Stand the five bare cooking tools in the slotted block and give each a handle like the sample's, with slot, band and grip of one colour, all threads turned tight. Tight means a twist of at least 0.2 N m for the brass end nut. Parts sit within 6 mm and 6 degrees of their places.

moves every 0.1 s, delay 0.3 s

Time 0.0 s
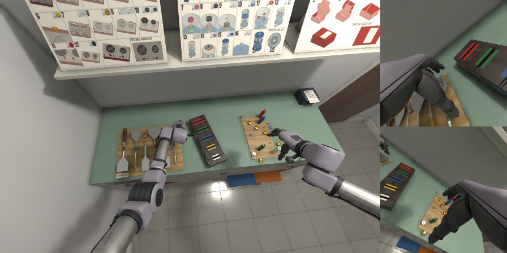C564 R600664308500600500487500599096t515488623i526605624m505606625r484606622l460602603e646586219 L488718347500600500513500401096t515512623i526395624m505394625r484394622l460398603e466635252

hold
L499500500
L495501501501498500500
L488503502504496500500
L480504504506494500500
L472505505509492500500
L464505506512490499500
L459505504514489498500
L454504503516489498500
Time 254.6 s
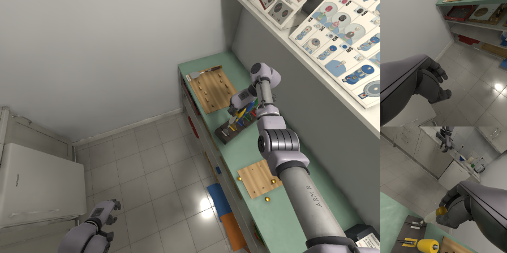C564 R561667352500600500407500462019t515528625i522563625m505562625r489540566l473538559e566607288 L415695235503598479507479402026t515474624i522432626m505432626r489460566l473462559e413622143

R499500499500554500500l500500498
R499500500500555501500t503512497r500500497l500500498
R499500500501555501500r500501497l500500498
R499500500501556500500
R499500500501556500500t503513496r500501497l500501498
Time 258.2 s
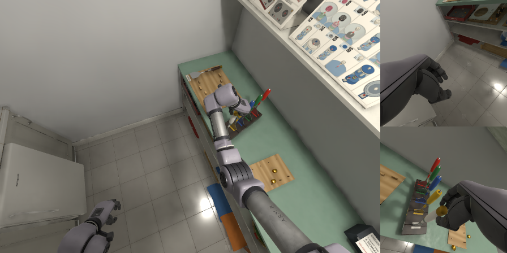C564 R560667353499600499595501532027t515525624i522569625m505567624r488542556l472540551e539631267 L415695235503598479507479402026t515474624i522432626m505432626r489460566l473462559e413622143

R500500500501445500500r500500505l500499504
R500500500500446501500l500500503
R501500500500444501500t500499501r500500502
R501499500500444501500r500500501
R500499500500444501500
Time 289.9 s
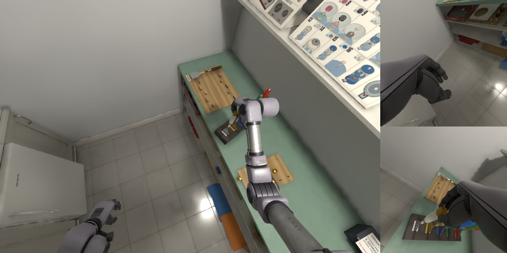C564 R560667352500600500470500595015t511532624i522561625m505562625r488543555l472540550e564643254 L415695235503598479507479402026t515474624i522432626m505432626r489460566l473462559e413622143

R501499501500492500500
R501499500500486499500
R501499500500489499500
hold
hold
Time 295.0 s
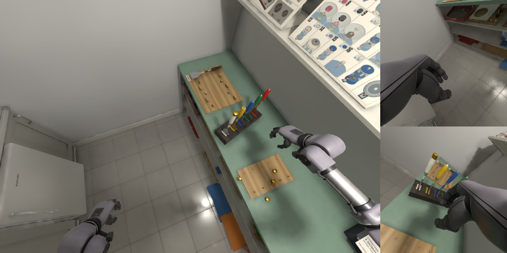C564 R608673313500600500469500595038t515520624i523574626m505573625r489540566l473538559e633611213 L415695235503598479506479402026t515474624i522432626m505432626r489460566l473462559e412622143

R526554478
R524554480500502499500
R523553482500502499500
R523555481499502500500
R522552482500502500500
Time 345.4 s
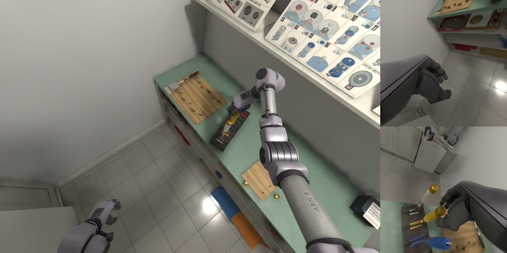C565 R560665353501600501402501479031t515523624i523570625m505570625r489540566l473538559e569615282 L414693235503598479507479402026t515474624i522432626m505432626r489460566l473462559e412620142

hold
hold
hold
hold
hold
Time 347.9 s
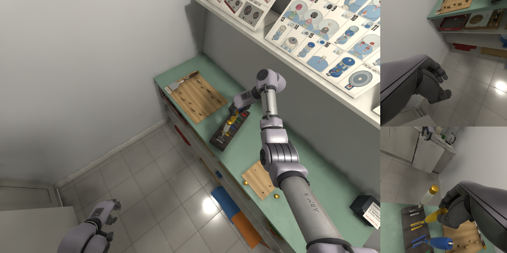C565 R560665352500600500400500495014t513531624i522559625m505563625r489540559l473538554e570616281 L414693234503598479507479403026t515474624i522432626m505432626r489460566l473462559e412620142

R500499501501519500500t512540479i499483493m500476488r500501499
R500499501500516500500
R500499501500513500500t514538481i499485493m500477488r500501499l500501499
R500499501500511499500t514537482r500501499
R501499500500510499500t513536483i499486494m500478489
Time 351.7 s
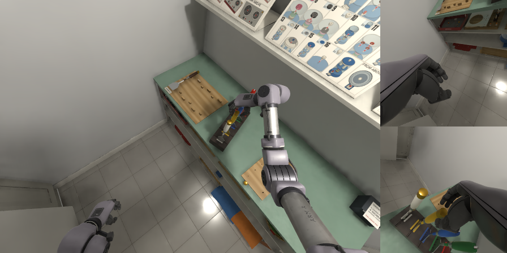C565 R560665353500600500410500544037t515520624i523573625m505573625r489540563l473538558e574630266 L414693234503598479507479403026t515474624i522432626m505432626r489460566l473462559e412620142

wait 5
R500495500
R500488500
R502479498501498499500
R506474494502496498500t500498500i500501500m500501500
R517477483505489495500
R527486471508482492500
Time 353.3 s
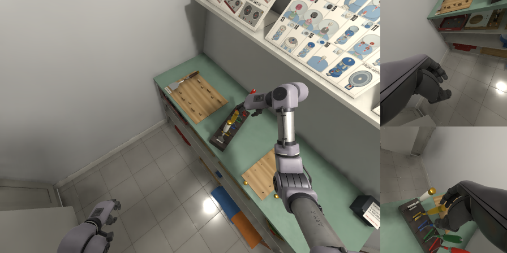C565 R571654342511599513403508522039t515520624i523574625m505574625r489540566l473538559e586632259 L414693235503598479507479403026t515474624i522432626m505432626r489460566l473462559e412620142

R528540455507476481500
R528540455508476481500
R529540455508475481500
R528539456508476481500
R528539456507476481500
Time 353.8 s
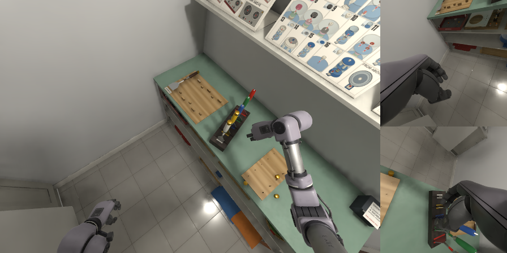C565 R587671320530588537410539481039t515520624i523574625m505574625r489540566l473538559e597639233 L414693235503598479507479403026t515474624i522432626m505432626r489460566l473462559e412620142

R528539456507476481500
R529538457507476481500
R528536457504477483500
R525530460500479485500
R523523464493481488500
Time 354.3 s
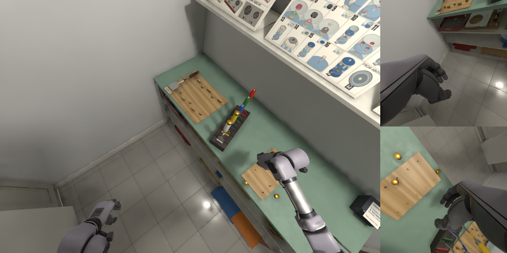C565 R602691298535569564443569455039t515519624i523574625m505574625r489540566l473538559e605637202 L414693235503598479507479403026t515474624i522432626m505432626r489460566l473462559e412620142

R519517468486485491500
R515509475479489493500
R512505476473492495500
R511502478470493495500
R511501480470494495500
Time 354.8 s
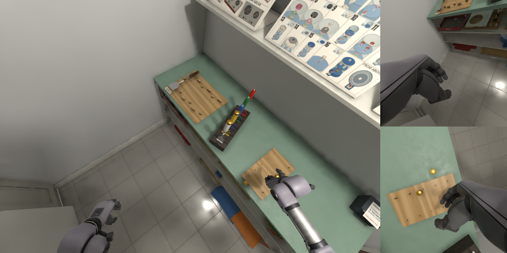C565 R615706278525566571482575437039t515519624i523574625m505574625r489540566l473538559e608630185 L414693234503598479507479403026t515474624i522432626m505432626r489460566l473462559e412620142

R509501481470495496500
R508501482472495496500
R505501487478496497500
R502501492486498498500
R501500496493500498500
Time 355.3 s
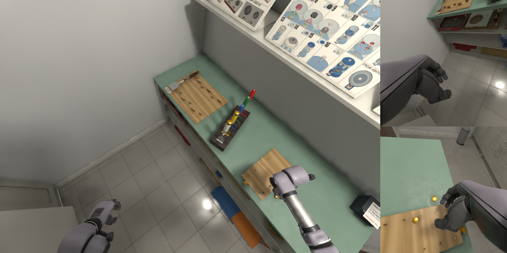C565 R621708265524591534498535407039t515519624i523574625m505574625r489540566l473538559e605636196 L414693234503598479507479403026t515474624i522432626m505432626r489460566l473462559e412620142

hold
hold
R500500501
hold
hold
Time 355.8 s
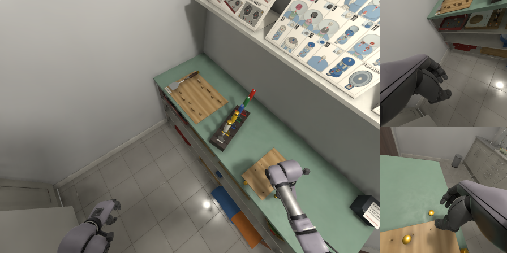C565 R622709259526595514503513401039t515519624i523574625m505574625r489540566l473538559e599641202 L414693234503598479507479403026t515474624i522432626m505432626r489460566l473462559e412620142

B501501499
B506504495
B514508489
B523513483
B531518478
B537522473
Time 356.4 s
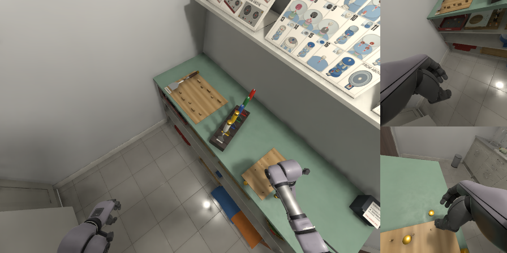C565 R622709259527595513503513401039t515519624i523574625m505574625r489540566l473538559e598641202 L414693235503598479507479403026t515474624i522432626m505432626r489460566l473462559e412620143

B543526468
R500500501499500500500 B549528464
B553530461
B557533458
B560535456
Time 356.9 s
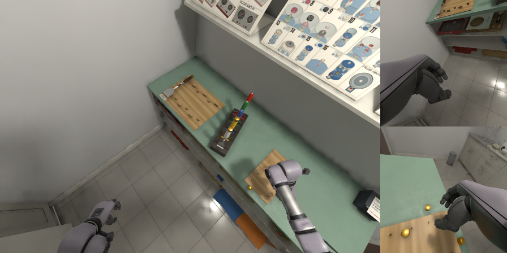C564 R625710259527595513501513401039t515519624i523574625m505574625r489540566l473538559e600642202 L416694238502598479505479402026t515474624i522432626m505432626r489460566l473462559e413621145

B562535455
B562535455
B563535454
B561534455
B557532458
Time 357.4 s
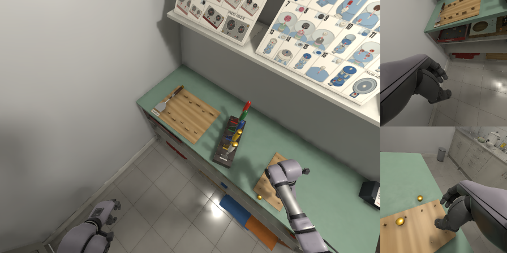C564 R623711261527596513501513401039t515519624i523574625m505574625r489540566l473538559e598643204 L414695240502598479505479402026t515474624i522432626m505432626r489460566l473462559e411622147

B555531460
B551530463
B546527466
B538523471
B532519475
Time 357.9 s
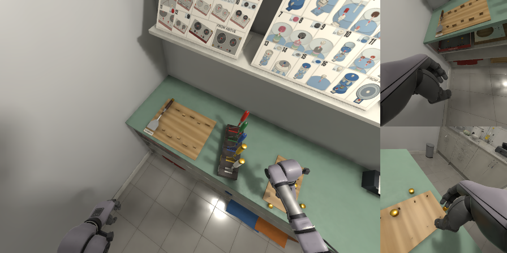C564 R623707260527596513501513401039t515519624i523574625m505574625r489540566l473538559e599639203 L414691239502598479506479402026t515474624i522432626m505432626r489460566l473462559e411618146

B526515481
B518510487
B510506493
hold
hold
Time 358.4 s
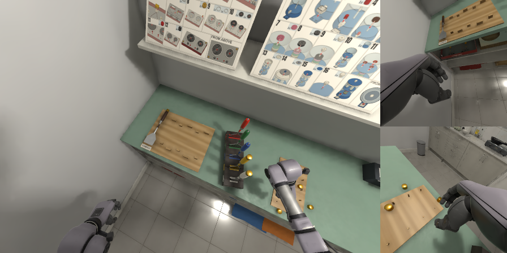C564 R621711258527596513503513401039t515519624i523574625m505574625r489540566l473538559e597643201 L412694234503598479507479402026t515474624i522432626m505432626r489460566l473462559e410622142

hold
hold
hold
R501501499502504498500
R502502498504508496500
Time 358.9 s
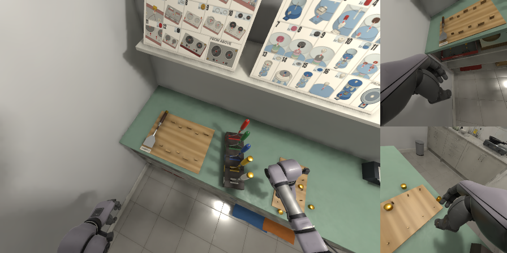C564 R620710260527596513502513401039t515519624i523574625m505574625r489540566l473538559e595642202 L411694236503598479506479402026t515474624i522432626m505432626r489460566l473462559e409621143

R504503497506515492500
R506504496509521489500
R506505496511524487500
R507505495511526486500
R507505495511527486500
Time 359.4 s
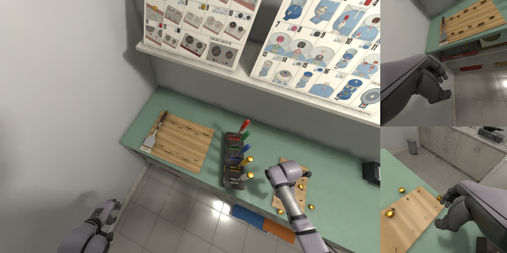C564 R621711259537592514488520403039t515519624i523574625m505574625r489540566l473538559e596642202 L411694236503598479506479402026t515474624i522432626m505432626r489460566l473462559e409621143

R508505496512527486500
R508506496512527486500
R508506496512527486500
R508506496512527486500
R508506497512527486500
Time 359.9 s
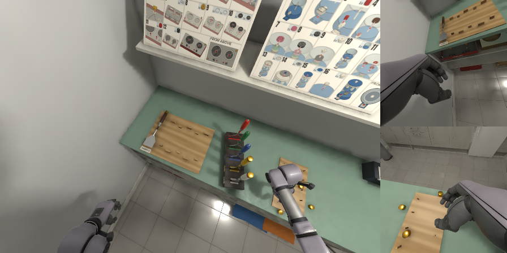C564 R626713256564576507454546424039t515519624i523574625m505574625r489540566l473538559e596641200 L411694236503598479506479402026t515474624i522432626m505432626r489460566l473462559e409621143

R508505497511527486500
R508505498511527486500
R509506497512527486500
R509506497512526486500
R510505497512526486500
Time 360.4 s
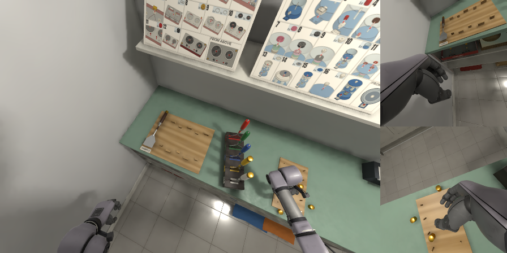C564 R631715253580558484441572464039t515519624i523574625m505574625r489540566l473538559e595642200 L411694236503598479506479402026t515474624i522432626m505432626r489460566l473462559e409621143

R510505498511526486500
R511505498512527486500
R510505498512527486500
R511504497511526486500
R511505497512527486500
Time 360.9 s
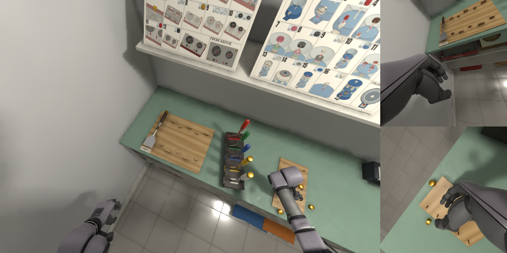C564 R637718251578543455456589508039t515519624i523574625m505574625r489540566l473538559e595642203 L411694236503598479506479402026t515474624i522432626m505432626r489460566l473462559e409621143

R512505497512526486500
R512504497512526486500
R512504497513527486500
R512503496514527487500
R512503495515526489500
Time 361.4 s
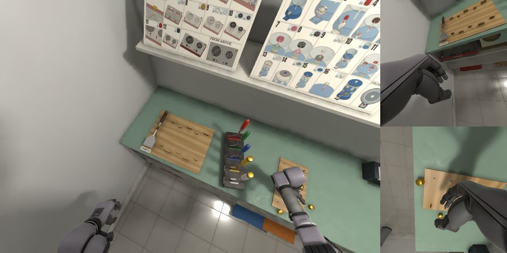C564 R642720248560537429491591540039t515519624i523574625m505574625r489540566l473538559e596642207 L411694236503598479506479402026t515474624i522432626m505432626r489460566l473462559e409621143

R513503495516525490500
R513503495517526490500
R513503495518525491500
R512503494518525491500
R513502493519525491500
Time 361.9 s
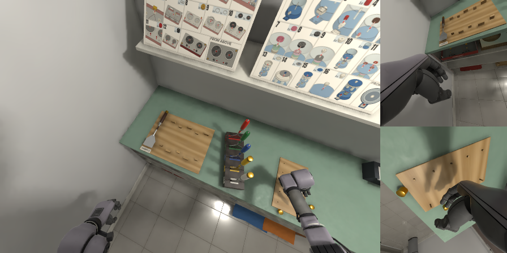C564 R647722246530548418534575557039t515519624i523574625m505574625r489540566l473538559e600639207 L411694236503598479506479402026t515474624i522432626m505432626r489460566l473462559e409621143

R512502494519524491500
R512502493518525491500
R512503493518525491500
R511503493519525491500
R511503493519525491500
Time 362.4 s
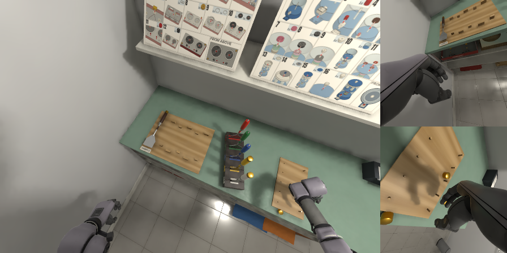C564 R653724243505571430571547553039t515519624i523574625m505574625r489540566l473538559e608634200 L411694236503598479506479402026t515474624i522432626m505432626r489460566l473462559e409621143

R511503493518525491500
R511503492518525491500
R510504492519525491500
R510504491519526490500
R509504492518525491500
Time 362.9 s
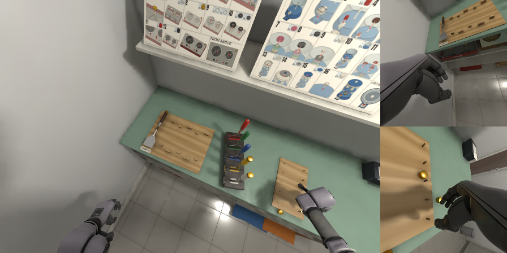C564 R658727240492591459595520525039t515519624i523574625m505574625r489540566l473538559e611629194 L411694236503598479506479402026t515474624i522432626m505432626r489460566l473462559e409621143

R509504492518525491500
R510504492519525491500
R509505492519525491500
R508505492518525491500
R507505493517524491500
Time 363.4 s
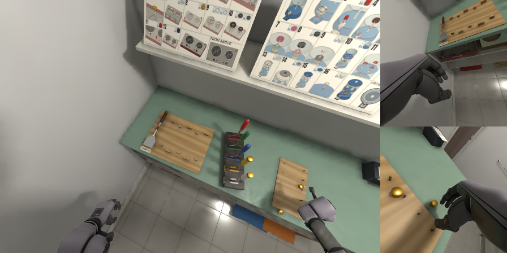C564 R664729237498600495598501482039t515519624i523574625m505574625r489540566l473538559e611628189 L411694236503598479506479402026t515474624i522432626m505432626r489460566l473462559e409621143

R507504494516523491500
R505504495513517493500
R504503498509511496500
R502501499504505498500
hold
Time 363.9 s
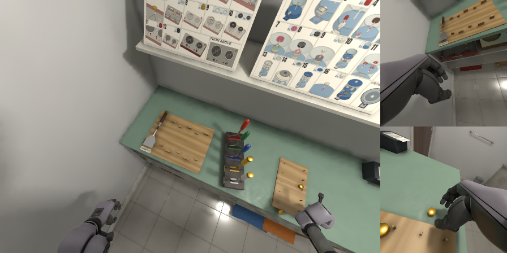C564 R669731235518596523581499442039t515519624i523574625m505574625r489540566l473538559e606631188 L411694236503598479506479402026t515474624i522432626m505432626r489460566l473462559e409621143

hold
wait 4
R503504502
R505509504
R507515507
R508517508t500502500m500499500
